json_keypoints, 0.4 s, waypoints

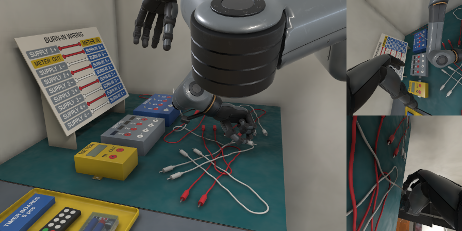R 269 -65 42, -61 36 -70, -54 -84 4, 0, tips 16 36 107, 25 58 109, 6 44 64, -13 41 57. L 490 76 332, 12 18 -98, -62 78 7, 96, tips 17 13 122, 29 -106 123, 6 -107 125, -18 -107 121. Base. Camera 252 762 424, 26 -90 -35, -96 -28 0
{"right": {"points": [342.7, -107.6, 126.3, 274.4, -56.5, 41.3, 263.7, -73.3, 42.1], "thumb": [15.8, 36.5, 107.0], "index": [24.9, 58.0, 109.4], "middle": [5.6, 44.4, 64.3], "ring": [-13.4, 41.1, 57.5]}, "left": {"points": [476.1, 54.5, 449.7, 453.9, 120.9, 336.3, 525.9, 30.3, 328.5], "thumb": [16.9, 12.6, 122.0], "index": [29.1, -106.0, 123.5], "middle": [5.6, -106.9, 124.6], "ring": [-18.0, -107.0, 121.0]}, "base": [0.0, 0.0, 0.000]}

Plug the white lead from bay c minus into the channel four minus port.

{"right": {"points": [370.4, -130.8, 137.3, 313.1, -59.6, 58.8, 302.8, -76.5, 53.7], "thumb": [18.7, 47.1, 102.0], "index": [23.9, 46.5, 102.0], "middle": [5.6, 44.9, 63.6], "ring": [-13.4, 42.1, 56.8]}, "left": {"points": [476.1, 54.5, 449.6, 454.0, 120.9, 336.2, 526.0, 30.3, 328.4]}}
